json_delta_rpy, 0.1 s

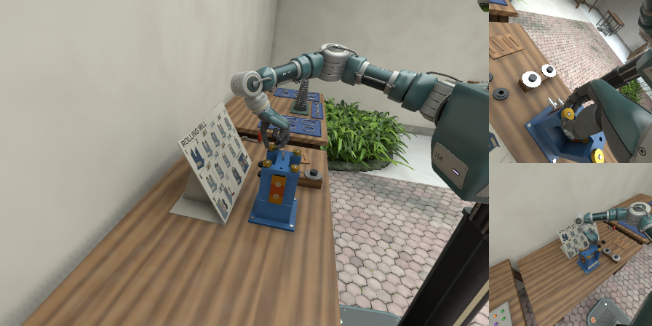R 513 -191 984, 0 0 -100, -95 -30 0, 16, tips 17 31 124, 23 62 125, 5 63 124, -10 43 56, -22 41 51. Base. Camera 533 619 1362, 7 -87 -49, -99 -12 8

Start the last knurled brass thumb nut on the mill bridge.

{"arm": {"position": {"x": -0.5, "y": -0.5, "z": 0.0}, "rotation": {"roll": -0.1, "pitch": 0.0, "yaw": -11.4}, "grip": 0.01, "thumb": {"thumb_x": -0.4, "thumb_y": 1.2, "thumb_z": -0.7}}}
